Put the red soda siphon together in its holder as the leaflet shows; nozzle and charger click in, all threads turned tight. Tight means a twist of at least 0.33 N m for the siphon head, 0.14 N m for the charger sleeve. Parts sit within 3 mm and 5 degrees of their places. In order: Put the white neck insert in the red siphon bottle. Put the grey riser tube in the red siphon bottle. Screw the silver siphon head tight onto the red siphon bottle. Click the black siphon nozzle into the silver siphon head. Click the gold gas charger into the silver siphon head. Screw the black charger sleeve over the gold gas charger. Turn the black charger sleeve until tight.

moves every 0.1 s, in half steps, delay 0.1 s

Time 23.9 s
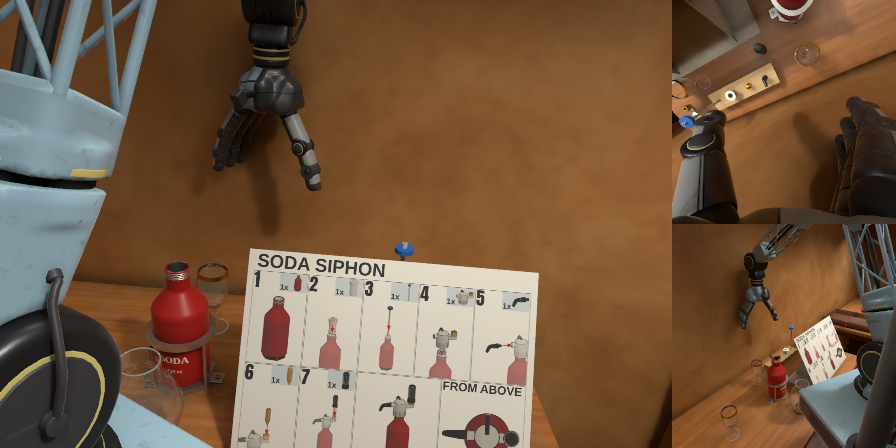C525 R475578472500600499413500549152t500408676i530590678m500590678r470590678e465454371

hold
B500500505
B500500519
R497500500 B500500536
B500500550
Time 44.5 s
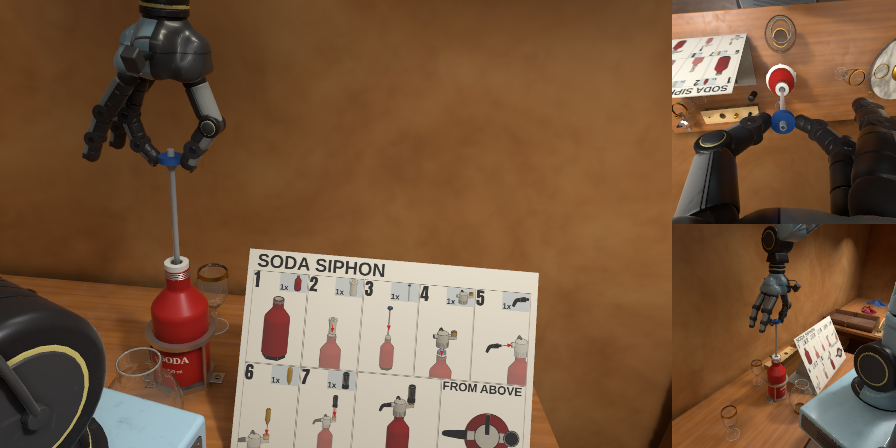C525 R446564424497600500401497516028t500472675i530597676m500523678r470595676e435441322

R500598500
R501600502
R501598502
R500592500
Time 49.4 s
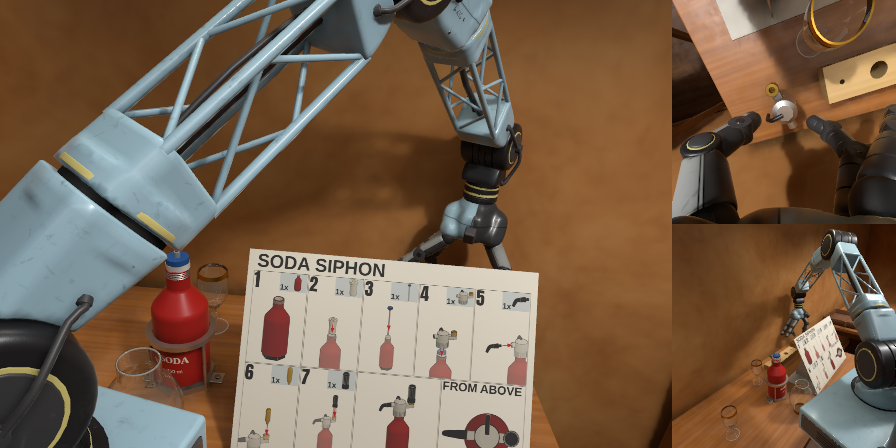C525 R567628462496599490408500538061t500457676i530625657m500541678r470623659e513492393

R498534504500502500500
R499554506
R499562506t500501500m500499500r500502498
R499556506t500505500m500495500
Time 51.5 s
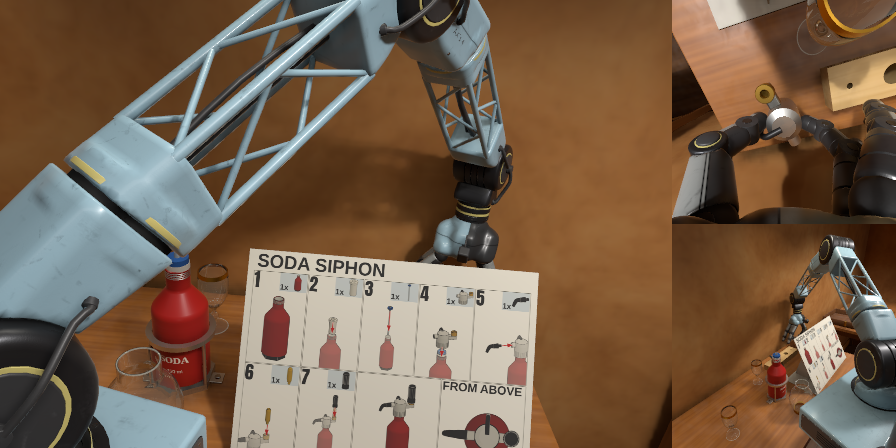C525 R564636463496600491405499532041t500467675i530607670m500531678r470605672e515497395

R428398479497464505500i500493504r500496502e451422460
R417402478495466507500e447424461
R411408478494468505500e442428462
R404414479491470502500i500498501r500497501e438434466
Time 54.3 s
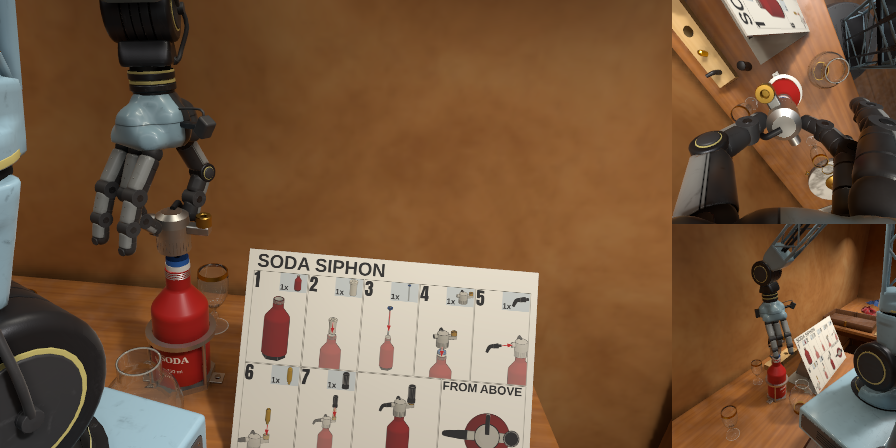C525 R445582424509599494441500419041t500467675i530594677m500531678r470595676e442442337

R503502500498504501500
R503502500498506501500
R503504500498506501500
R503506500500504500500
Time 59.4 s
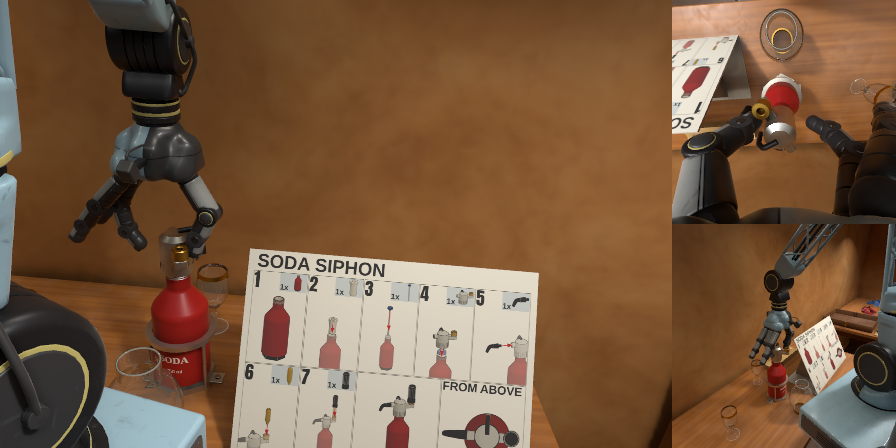C525 R443590418500600500401500516061t500457676i530620661m500541678r470619662e441442335

R420500479500504500500t500496500i500503497m500504500r500505496
R409502500t500494500i500505496m500506500
R415502532498504501500t500489500m500509500
R432500559498504501500t500487500m500511500r500502498
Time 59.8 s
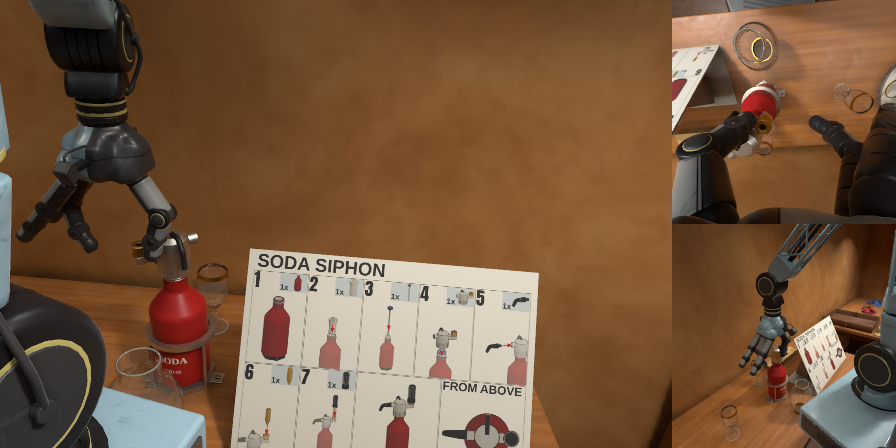C525 R427590416501600500402501518074t500449676i530623659m500547678r470623659e437441331

R466500581500504503500t500488499i500501499
R496502589500504503500t500492499
R534502581501504502500
R561500567t500499500m500501500
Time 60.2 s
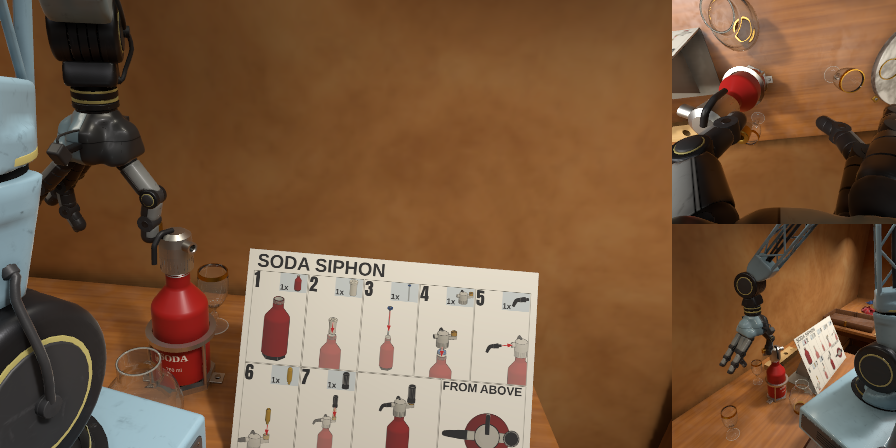C525 R421590432500600499402500521096t500436675i530625657m500555678r470623659e443444347

R581500534503502500500t500500501
R588500502503504500500t500501501
R580502467
R563500442500504500500t500501500
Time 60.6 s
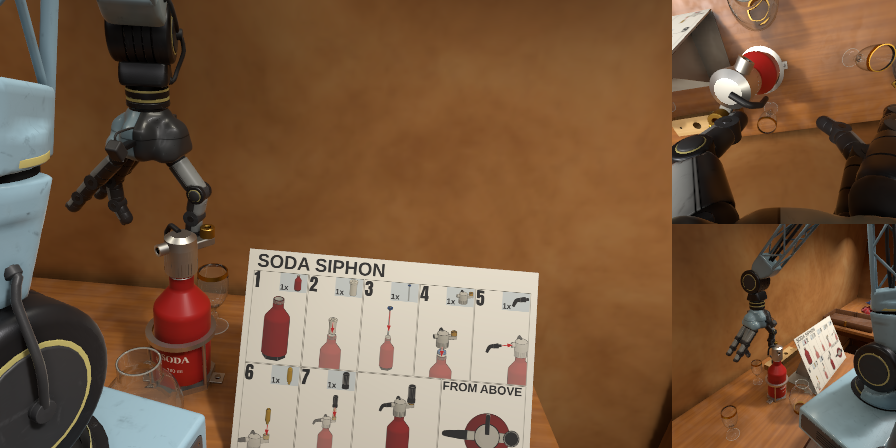C525 R439591436499600500403499524093t500439676i530625657m500556678r470623659e447444350

R532500423
R500500416499504498500t500500499
R464500423500504497500t500500499
R439500439500504500500t500499500
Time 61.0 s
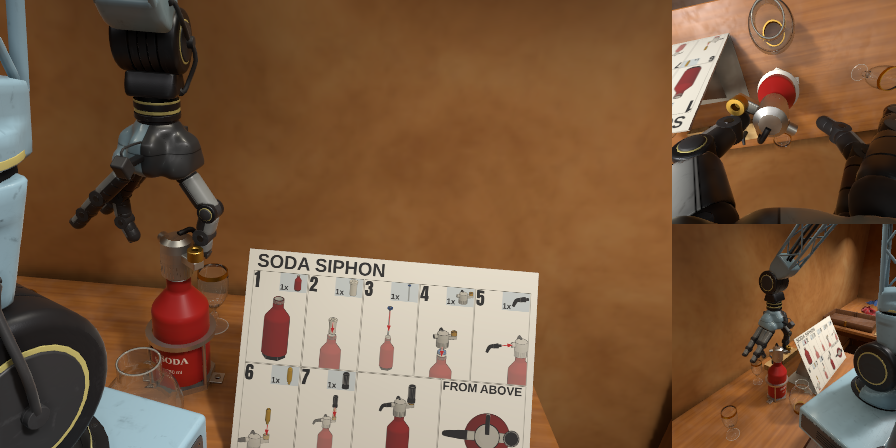C525 R441591420500600500404500526091t500441676i530625657m500556678r470623659e441442336

R422500472498504501500t500499500
R416500505498504501500
R424502540498504501500t500501500
R440502563498506501500t500503500
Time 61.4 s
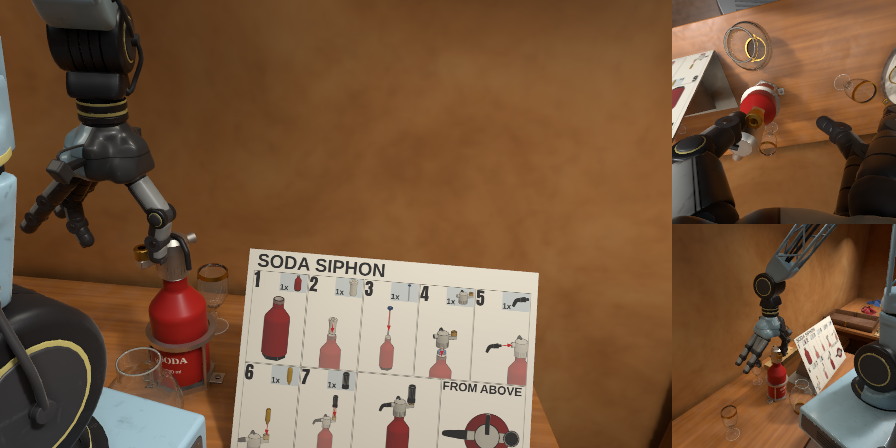C525 R426591418500600500404500528094t500438675i530625657m500556678r470623659e438442334

R473500583t500504501
R503500588501504502500
R540502579501504502500t500506501
R566502560501504502500
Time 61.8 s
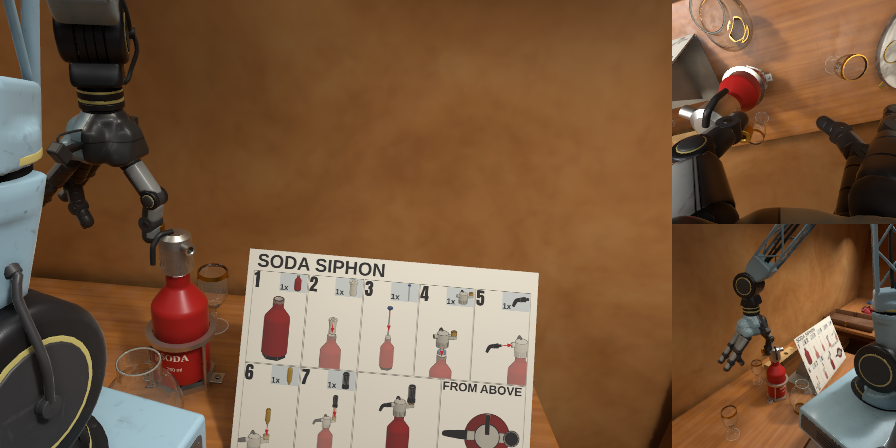C525 R422591435500600499405500532092t500440676i530625657m500556678r470623659e444444350

R584500529t500503500
R587500495502502499500
R576500460502504499500
R556502435t500498499
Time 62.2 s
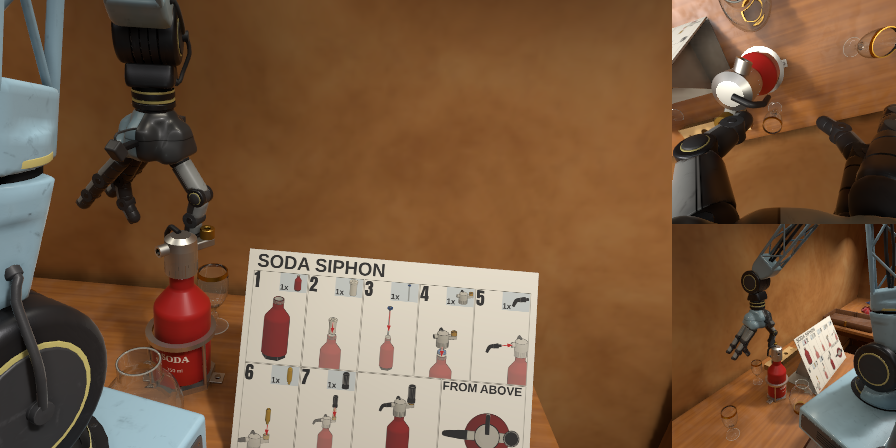C525 R439591439500600500406500534087t500445676i530625657m500556678r470623659e448445353

R524500420500504500500t500496499
R492500415
R458500428499504498500t500495500
R434502446499504498500t500495500
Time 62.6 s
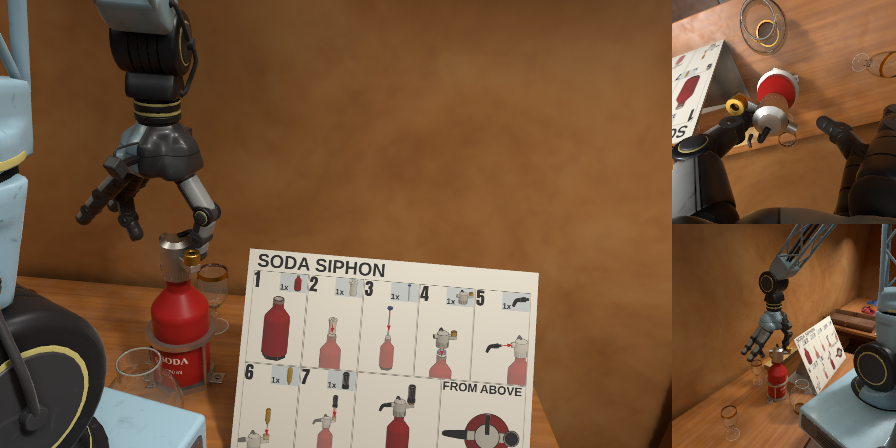C525 R442591422499600500407499536089t500444675i530625657m500556678r470623659e444442340

R420502479t500496500
R414500509t500497500
R426500546
R446502569
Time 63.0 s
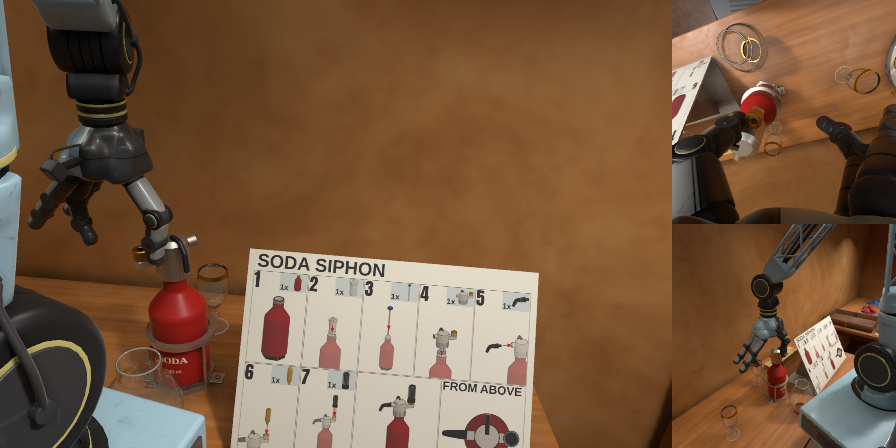C525 R426591420501600500407501538095t500437675i530625657m500556678r470623659e439442336

R480502582t500503501e537516581
R512500586t500505501
R549500574t500506501
R570502553t500506500
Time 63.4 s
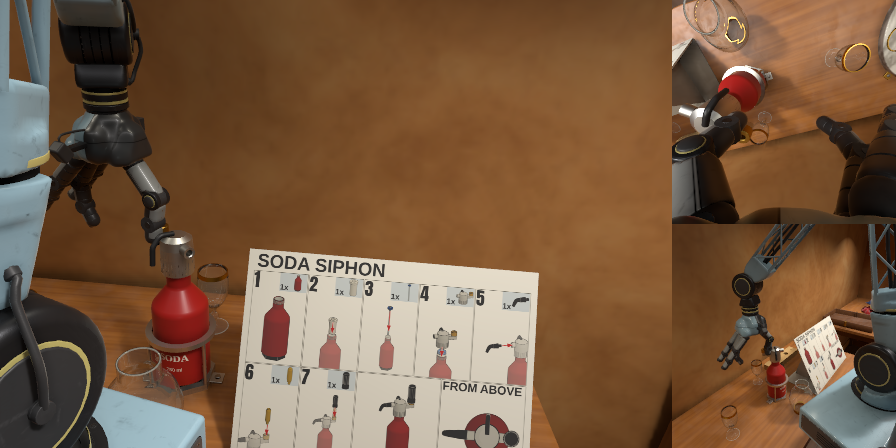C525 R423591437500600499408501538094t500439676i530625657m500556678r470623659e446445352

R573502522t500504500
R567500502
R549500487
R533500486t500498500
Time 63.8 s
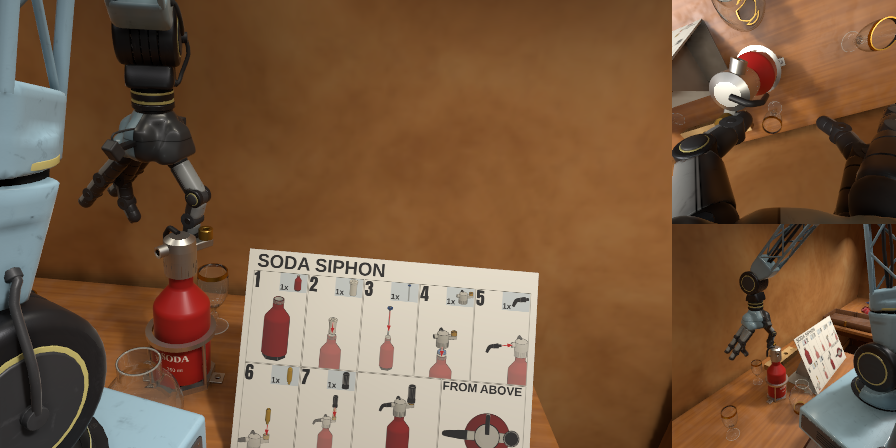C525 R438592440499600500408500538088t500445676i530625657m500556678r470623659e451446354

R515500490
R505500496t500497500
Rt500496499
hold
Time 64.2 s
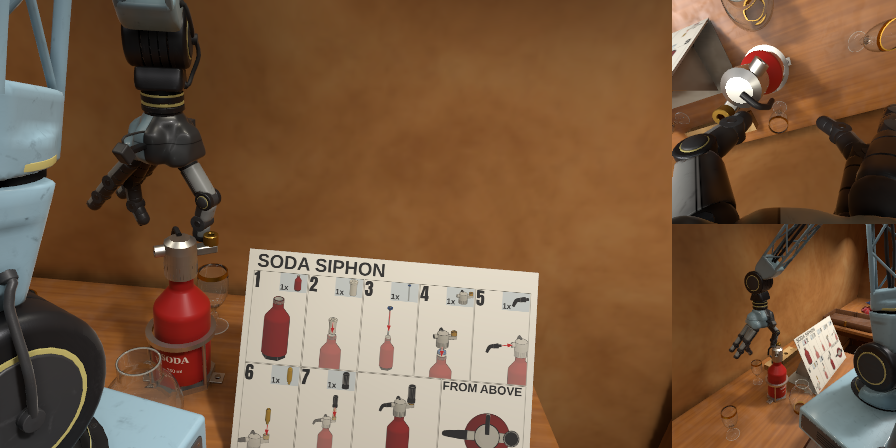C525 R440592439500600500407500538088t500444676i530625657m500556678r470623659e451445353

R500500500t500501500m500498500r500502498
R490498506t500505500m500494500
R479494512t500509500m500491500
R482482510t500511500m500489500
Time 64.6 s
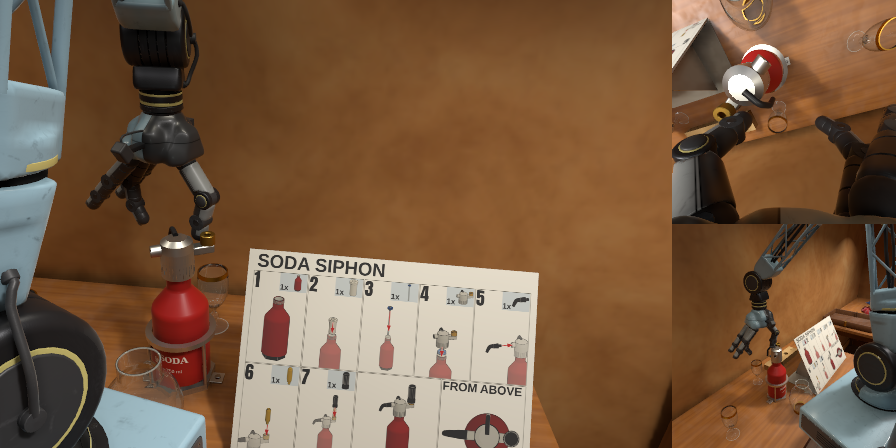C525 R438591440500600500407500538081t500447676i530625657m500551678r470622659e451446354

R493466504t500502500m500497500
R502450496t500509499i500497503m500487498r500500499
R505446488500502500500t500501500i500499500m500498500r500503497
R517464465
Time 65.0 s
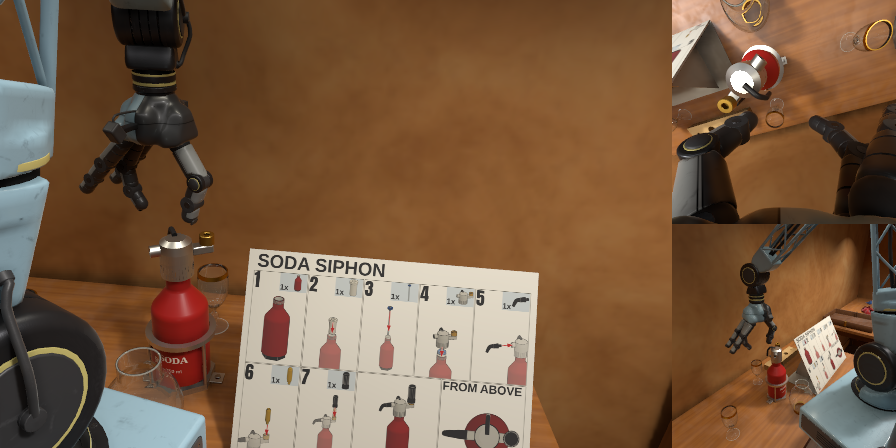C525 R438584440500600500407500538065t500454675i530624658m500542677r470620661e448445350

R531488440500500500500t500509499i500499501m500489499r500503497
R541506427t500501500i500504497m500499500r500504496
R538516430t500504500i500504496m500495500
R524534454t500498501i500504496m500505501r500505496
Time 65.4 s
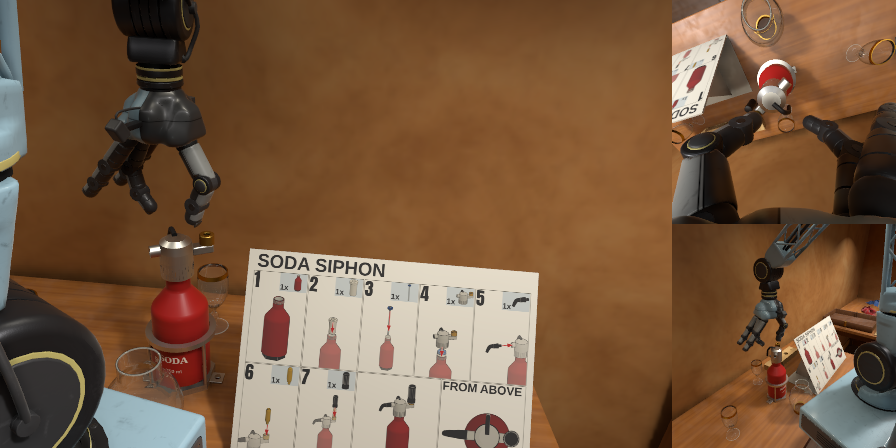C525 R444582428500600500408500538056t500458675i530622660m500537677r470619662e442442337

R512550480i500504496
R503552497i500503497
R500540500r500504496
R499520498i500503497
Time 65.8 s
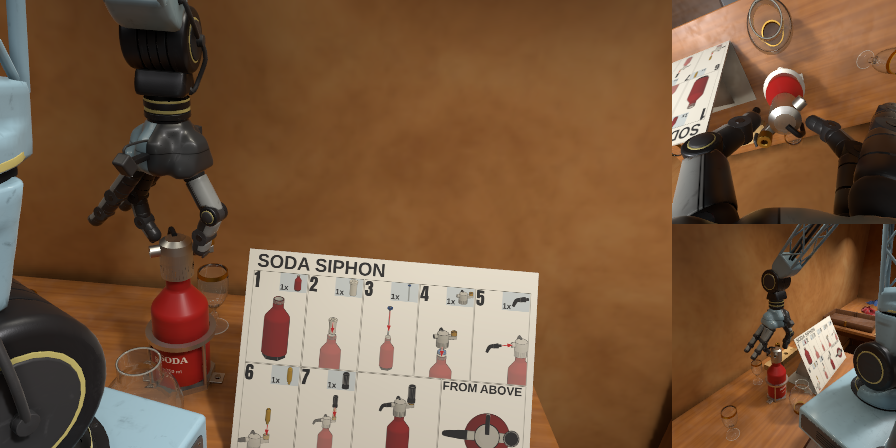C525 R446592424500600500408500538061t500456676i530620661m500541678r470622659e444443340

Ri500503497
R500500500i500503497r500504496
hold
Rt500502500i500506495m500498500r500504497
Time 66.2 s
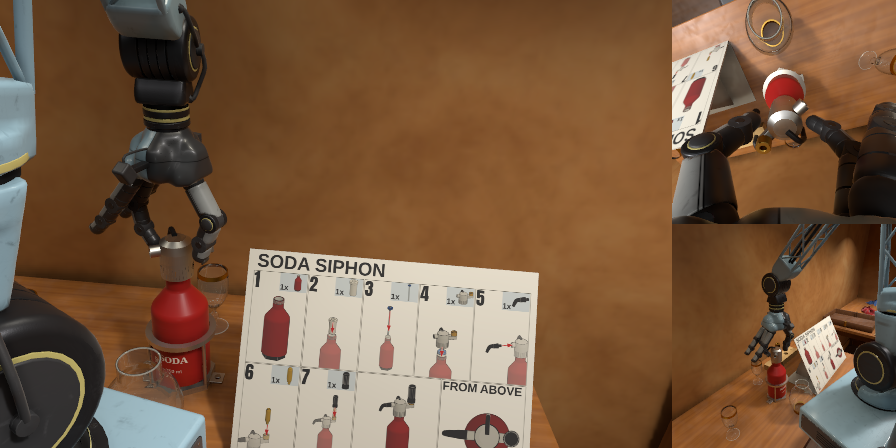C525 R446593424500600500408500538061t500456676i530619662m500541678r470621660e445443341

R498502504t500505500m500495500
Rt500505500
R497502503t500505500m500495500
Rt500506500m500495500
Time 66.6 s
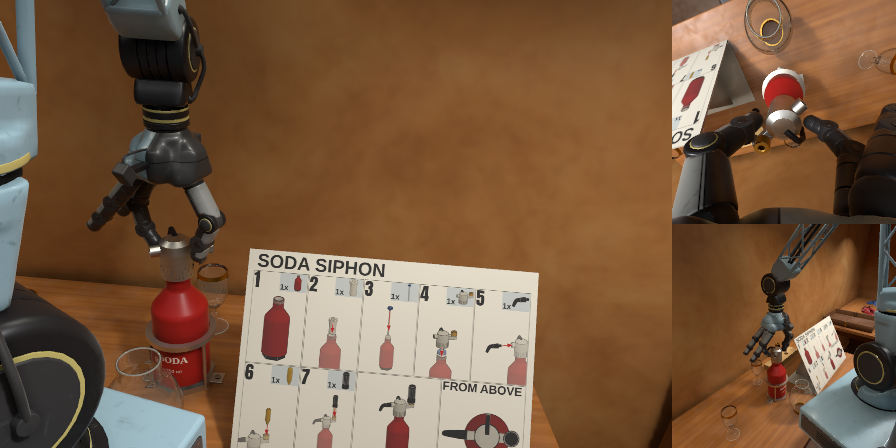C525 R446593424500600500408500538054t500460676i530624658m500537678r470624657e445443341

R500500500t500506500m500495500
Rt500506500m500495500
Rt500501500m500495500
Rt500506498m500492498r500499501
Rt500517495i500497503m500476492r500494505
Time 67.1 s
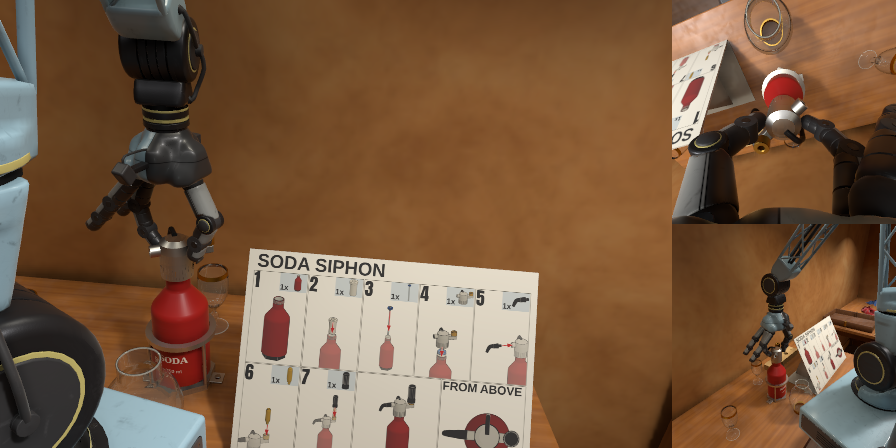C525 R446593424500600500408500538045t500464677i530624657m500532678r470625657e445443341

Rt500527490i500493506m500462484r500493506
R500500500500502500500t500530489i500491508m500459481r500493506
R500498500500508500500t500530489i500492507m500458481r500492506
R500498500500516500500i500492506r500492506
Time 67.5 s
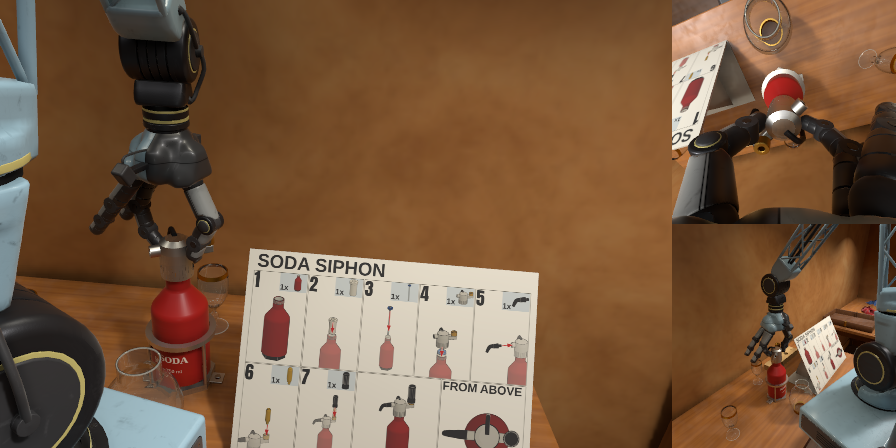C525 R446593424500600500408500539041t500466675i530618663m500530677r470618663e445443341

R500498500500524500500i500493505r500492506
R500498500500530500500i500494504r500492505
R500498500500534500500i500494504r500492505
R500498500500534500500
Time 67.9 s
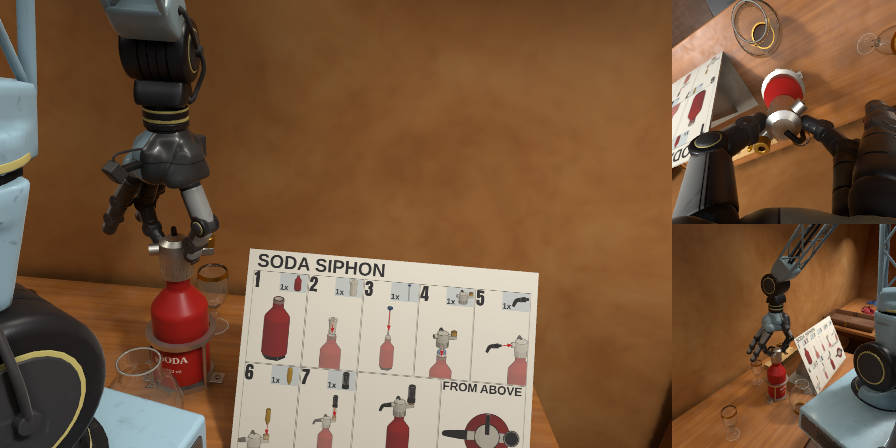C525 R446593424500600500417500556041t500466675i530609669m500530677r470608670e445443341

R500498500500534500500i500496503r500493504
R500498500500534500500
R500498500500534500500i500499500
R500498500500534500500i500502498r500497501
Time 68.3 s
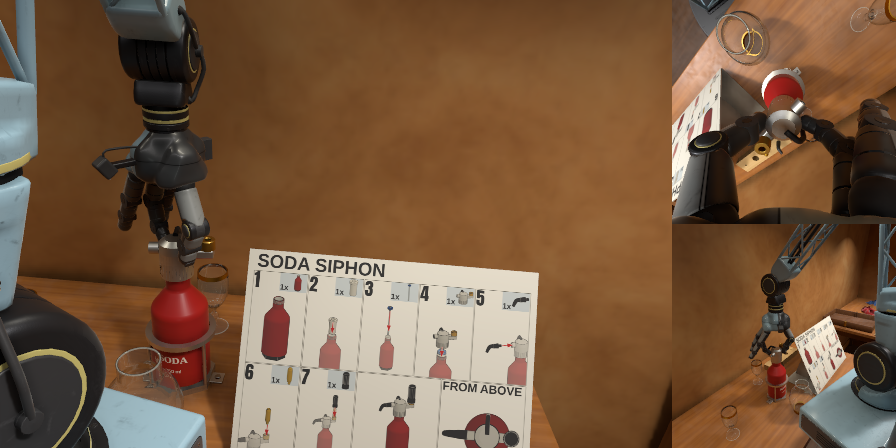C525 R446593424500600500433500574041t500466675i530605672m500530677r470601674e445443342

R500498500500530500500
R500500500500524500500i500497501r500498501
R500500500500516500500i500494503r500497501
Ri500493504r500496501
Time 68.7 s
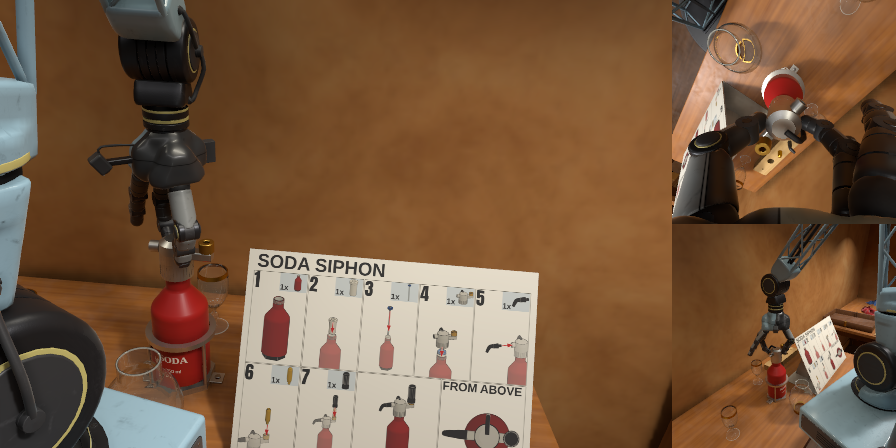C525 R446593424500600500447500585041t500466675i530605672m500530677r470598675e445443342

Ri500493503r500497501
hold
R500498500t500522493i500498501m500467488
Rt500508498i500502499m500488497
Rt500499500i500504499m500500501
R500496500m500501500
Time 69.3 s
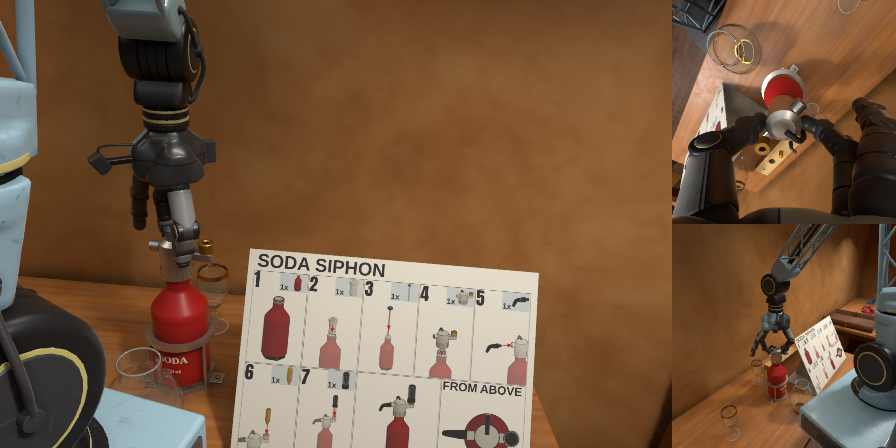C525 R446593424500600500448500585041t500466675i530598675m500531678r470595676e445443342

Rt500499500
Rm500500499
R500496500t500498500m500502500
R500482500t500494500i500508495m500507500r500510495
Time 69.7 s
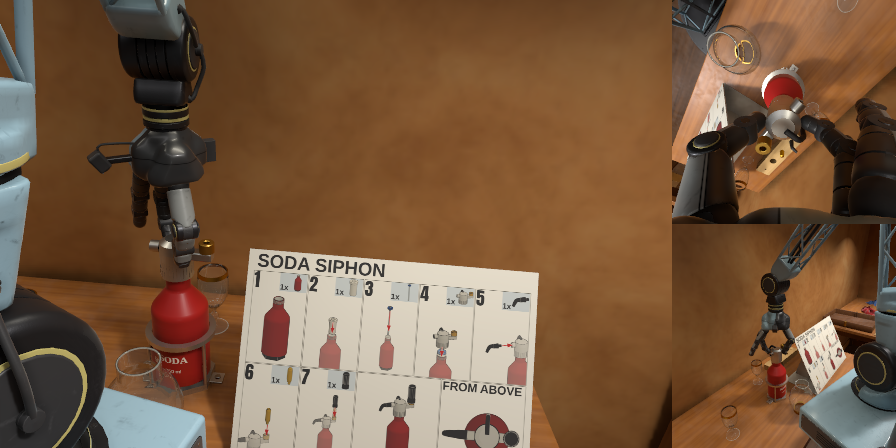C525 R446593424500600500449500586046t500464676i530601674m500533678r470595676e445443341

R501466502500498500500t500490500i500513492m500509500r500517491
R509454508500494500500t500493500i500514491m500507500r500517490
R522452523499490498500t500497500i500513491r500516489
R548468551497482500500i500510492r500514489
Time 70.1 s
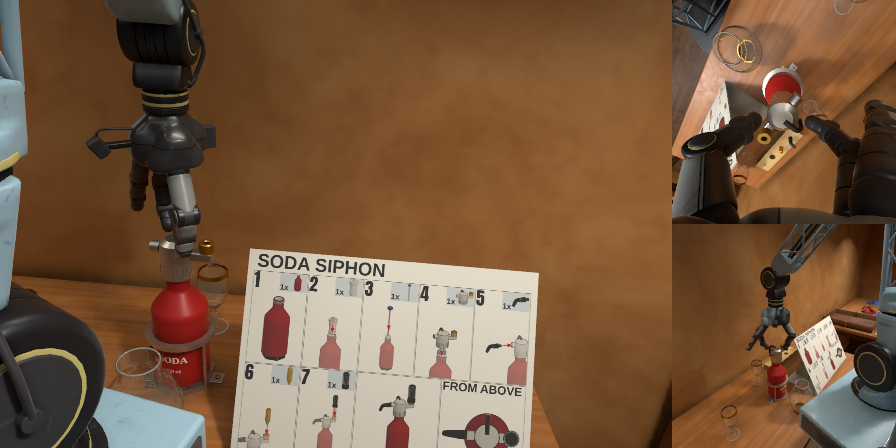C525 R447585426500600500447500585061t500456676i530613666m500541678r470610668e442442336

R574496573496474498500i500508493r500511492
R591536578497472500500i500506494r500507495
R590568568500474500500t500502500m500499500r500504497
R583590556504478502500t500505500m500495500r500501499e585534593
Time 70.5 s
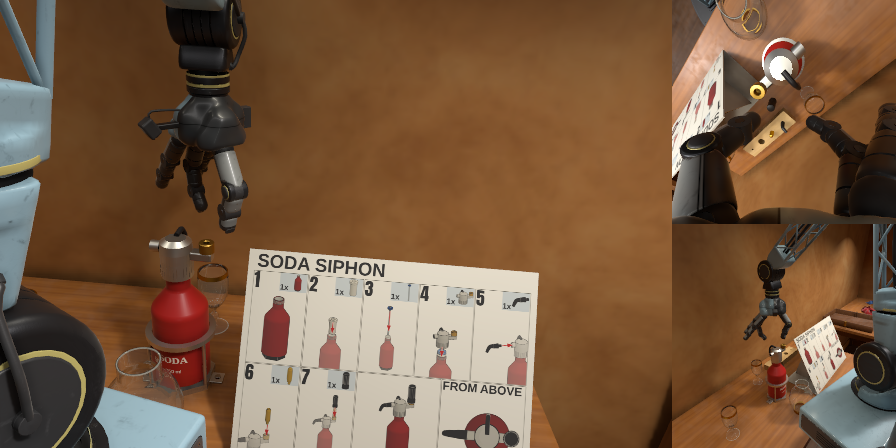C525 R460585438501600498434502575062t500456676i530622659m500541678r470624658e451444348

R578598552507482502500t500508500m500492500e589542588
R578602552507484502500t500511500m500489500
R573600553507484502500t500512500i500501500m500489500
R565598553507486502500t500507499i500499502m500490498r500498502
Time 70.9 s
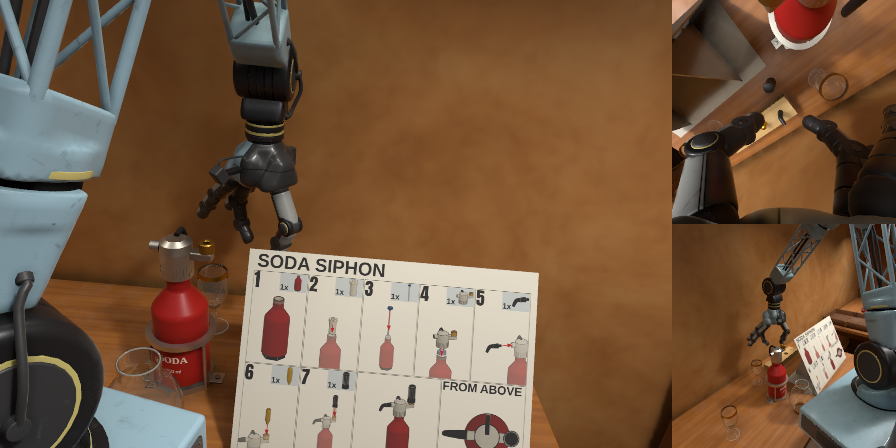C525 R477605450498600500424499565048t500463676i530624657m500534678r470625657e470453368

R554590546505488503500t500501500i500500501m500500501r500500499
R533570533504490502500t500501500m500499500
R514546517t500504499m500494499r500499500
R502522506503498497500t500514496i500497502m500479493r500499501
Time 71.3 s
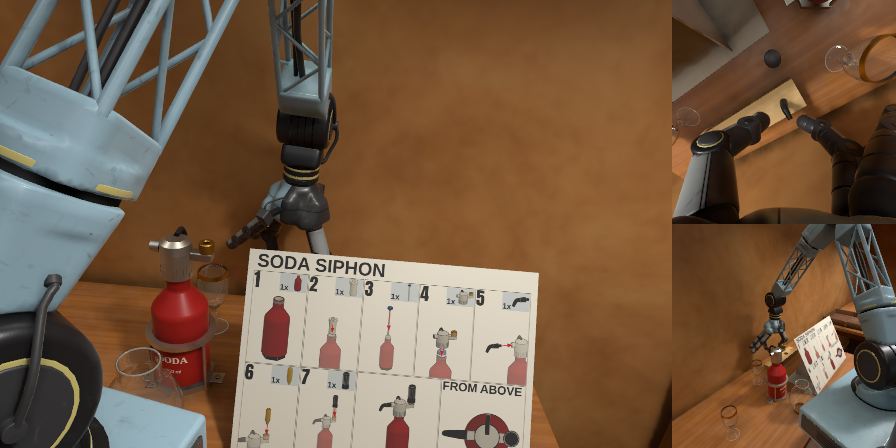C525 R488623459495600502418495558036t500469676i530624658m500528678r470622659e484466383

Rt500502500i500502498m500500501r500505496
Ri500504496m500506502r500503497
R499500498i500505496r500505495
Ri500505496
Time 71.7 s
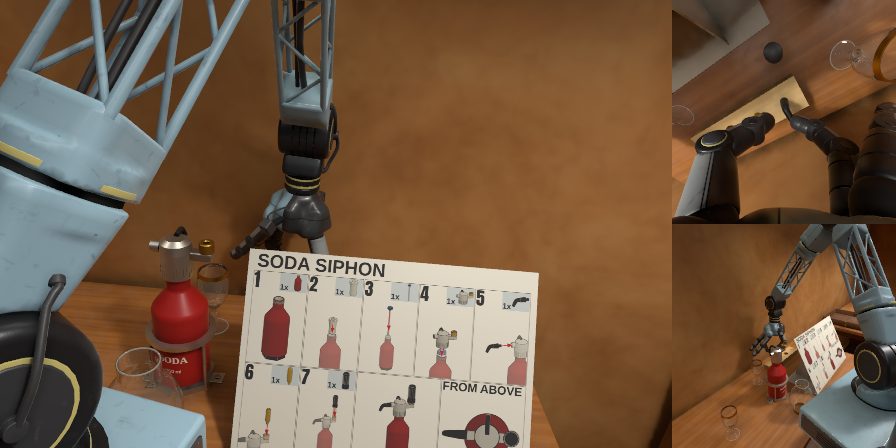C525 R489626460496600503418495557024t500474675i530621661m500522677r470622659e485467385

hold
Rr500501499
hold
R500502500
R498516501500498500500
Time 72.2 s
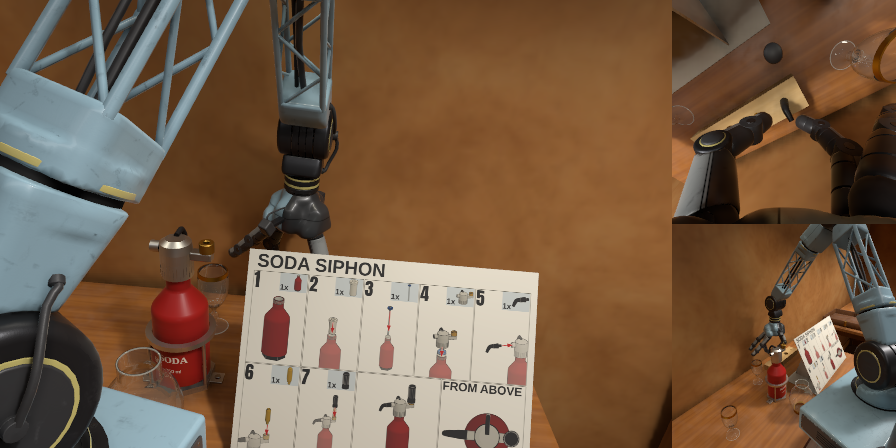C525 R489626460496600503418495557031t500472675i530623658m500526678r470624657e485467385

R498534504
R497554505498496501500
R497562505t500501500i500501499m500499500
R498556501500498500500t500504500m500496500
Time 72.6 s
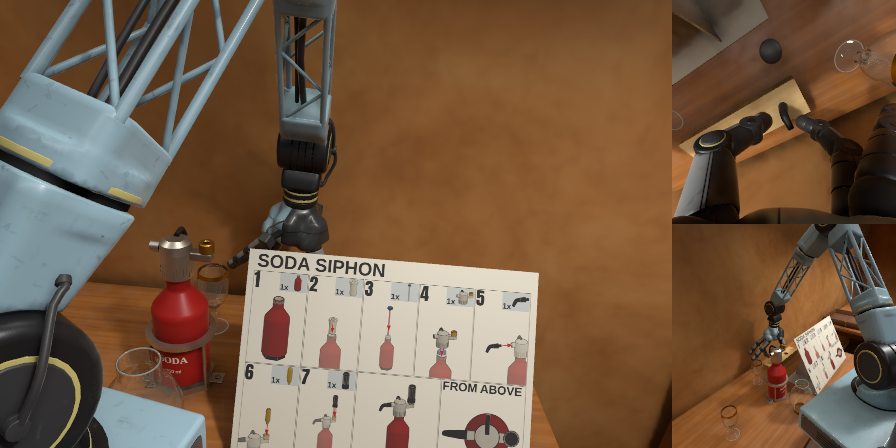C525 R488635461495600502417495555031t500472675i530623658m500526678r470624657e487471389

R497540500
R497520500t500504500i500502498m500496500
Rt500504500m500496500
Rt500504500m500496500
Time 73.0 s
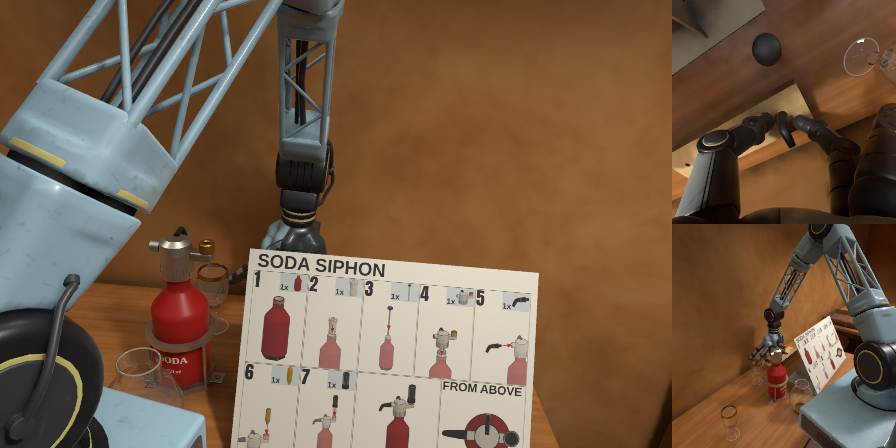C525 R487642461496600502416495555023t500476675i530622659m500522678r470624657e488476395

Rt500504500m500496500
Rt500504500m500496500
Rt500504500m500496500
Rm500496500
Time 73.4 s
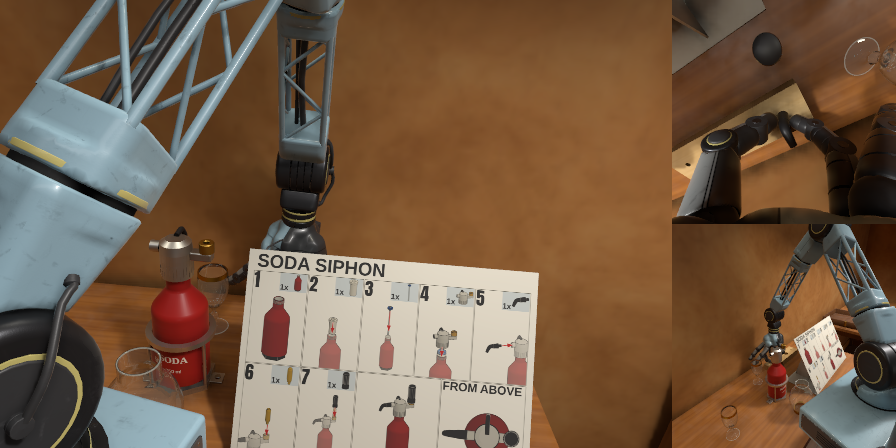C525 R488642461496600502416495555015t500480675i530622659m500518678r470624657e488476395

Rt500502499m500494498r500500501
Rt500511496i500499500m500481492r500496504
Rt500519491i500496504m500470484r500493506
R500498500t500522489i500493506m500468482r500493506
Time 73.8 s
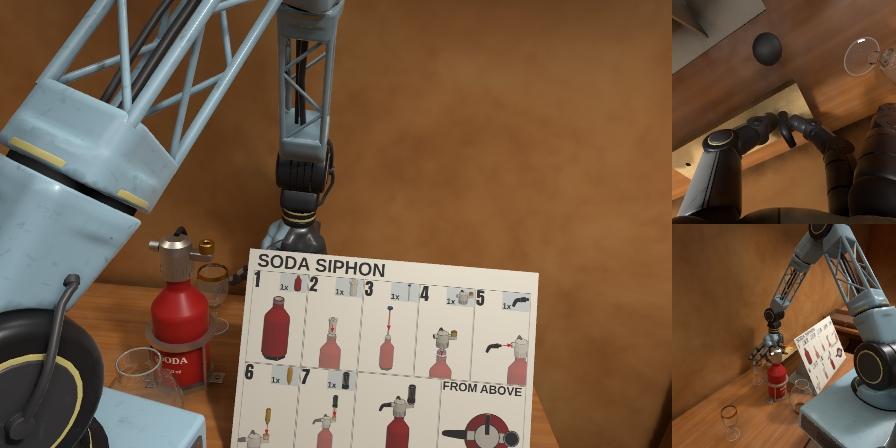C525 R488642461496600502416495555010t500481675i530619662m500515677r470622660e488476395

R500486500t500523490i500493505m500467483r500492506
R502472499t500522490i500493505r500492506
R506462498494498502500i500493505r500492506
R513456494488498505500i500493505r500492505
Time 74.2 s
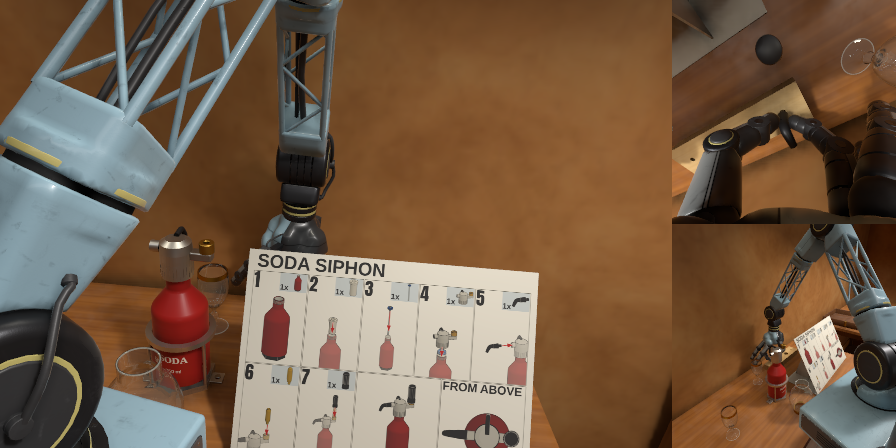C525 R488638461496600502416495555009t500482675i530612668m500515677r470613666e488474393

R523434486484502508500i500494504r500492505
R528408477478508511500i500497502r500492505
R519388466476508512500i500501499r500492505
R505382462476504515500i500500499r500493504
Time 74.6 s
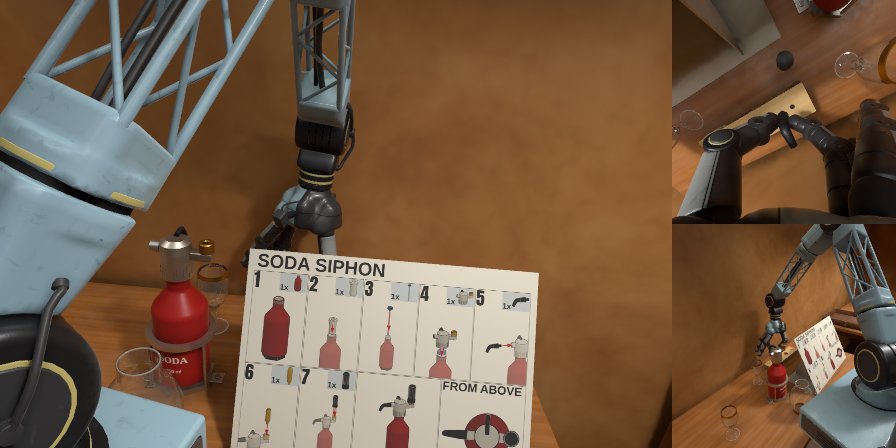C525 R492622457490599490418497557009t500482675i530606672m500515677r470604672e490470386

R486382455476496512500
R466386453475488511500i500496502
R443394454474480506500i500493504
R426404452473472502500
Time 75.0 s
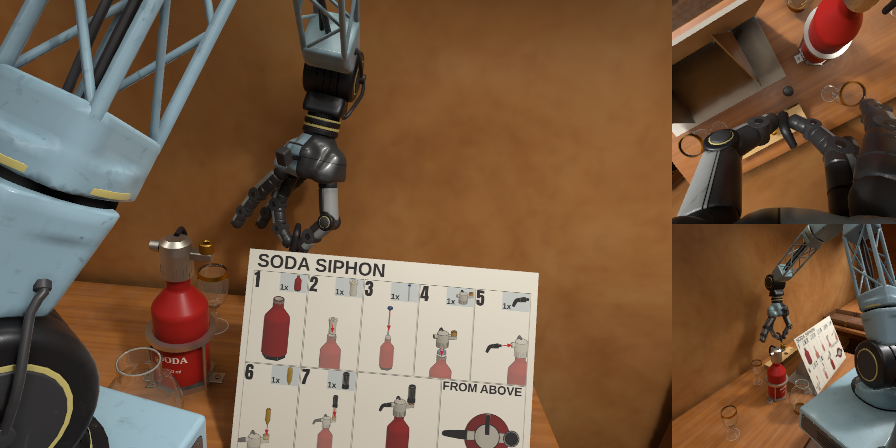C525 R486595446484595472414501551009t500482675i530603673m500515677r470599675e483460374

R411418452472464497500
R396430454469458494500
R383446457467450488500
R377460459466442484500
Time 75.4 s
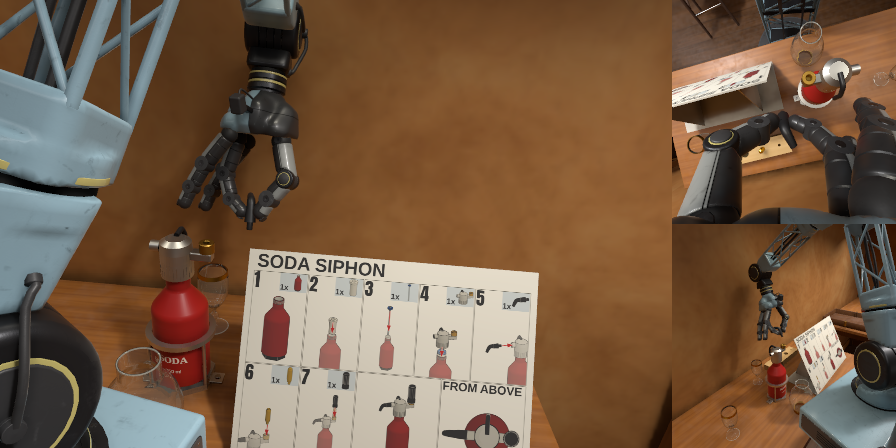C525 R469581437496589454404511528009t500482675i530599675m500515677r470599675e473456372

R382478465466442479500e454512551
R392492470470444476500e459522563
R404504476473446473500e452528571
R412512479477450472500
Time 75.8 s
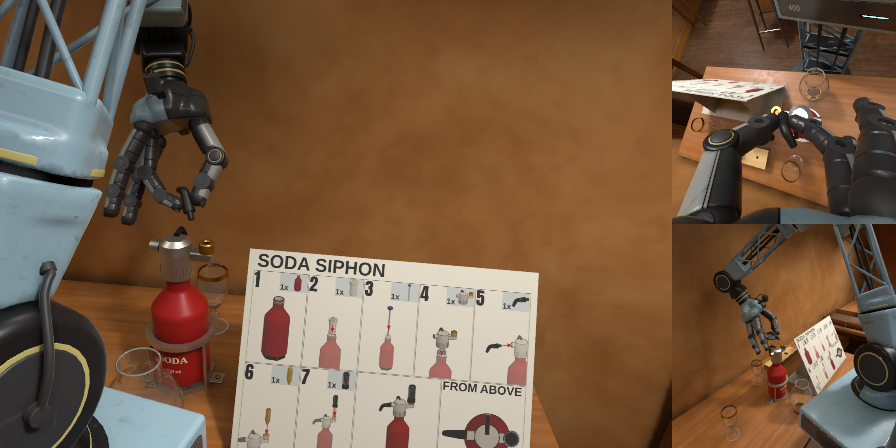C525 R447576430532575442405527483009t500482675i530598675m500515677r470599675e462457380

R421520483478452471500
R433526485479454468500
R440532487482456466500
R447538490485456463500
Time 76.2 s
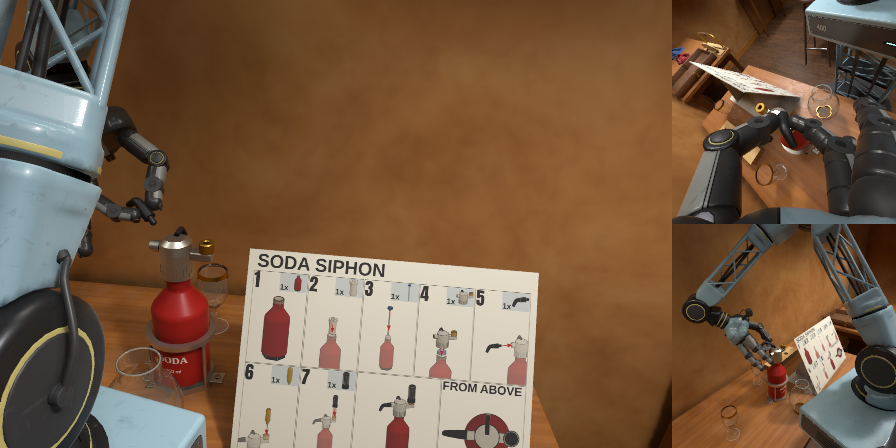C525 R432580426566555449425541447009t500482675i530598675m500515677r470599675e449465396

R455544490485456460500
R464548494485458457500
R476548496488462458500
R489546499492466460500
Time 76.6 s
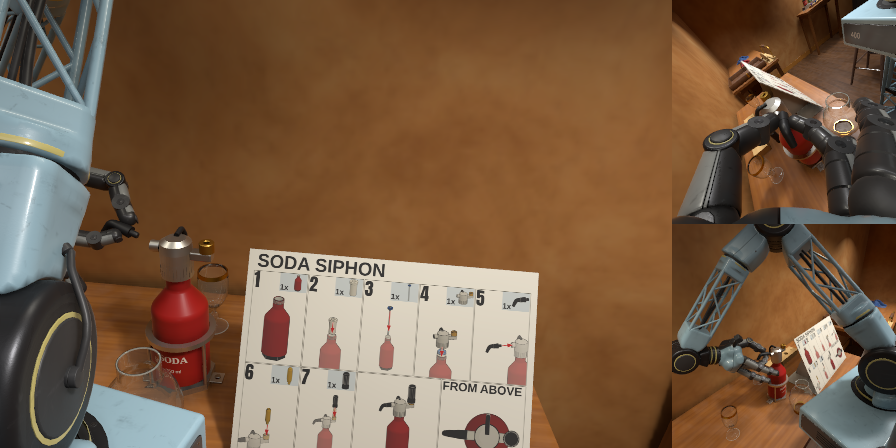C525 R423590426593523472464552423009t500482675i530598675m500515677r470599675e426484416

R499538498495472465500e423562536
R504526499497480474500e433538514
R504512499498488486500e453516500
R504504499e477504498
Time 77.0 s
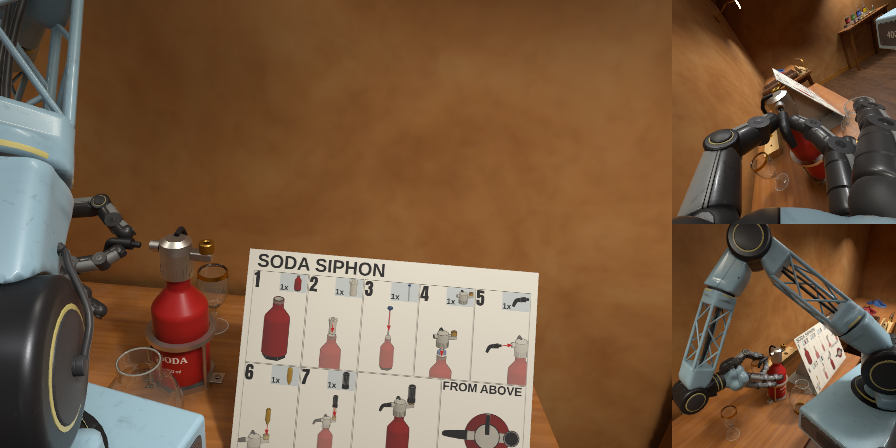C525 R424595426599504486486555417009t500482675i530598675m500515677r470599675e415493421

hold
R500500500500500500500
hold
hold
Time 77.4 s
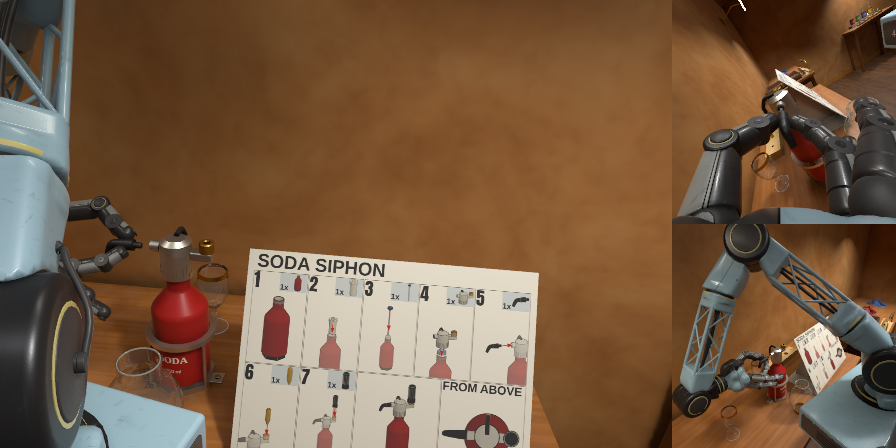C525 R424596426599503487488555417009t500482675i530598675m500515677r470599675e412493421

hold
R504498499
R508498501500500503500e501490492
R511498501498502504500e498484486
R511496501499502506500e497484484
